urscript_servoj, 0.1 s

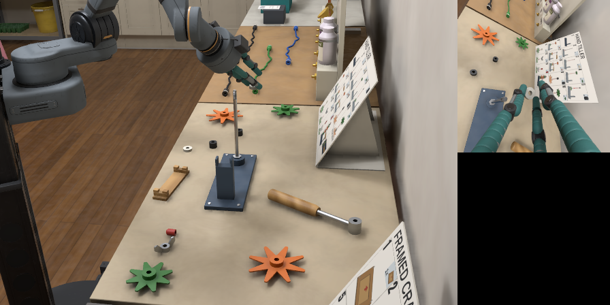R joints -9 68 32 113 49 63 -62, 591 -174 261, 67 32 -67, 60 29 74, 32. Torso joints 824. Base. Camera 43 -1511 792, 29 84 -46, 94 -35 -4
servoj([-0.1592, 1.1876, 0.5507, 1.9738, 0.8512, 1.1074, -1.0850])
rq_move(191)
set_torso([0.824])
set_base([0.000, 0.000, 0.0000])

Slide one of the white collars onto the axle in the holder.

servoj([-0.0696, 1.2011, 0.5270, 1.9782, 0.7125, 1.2084, -1.1362])
rq_move(197)
set_base([0.000, 0.000, -0.0003])
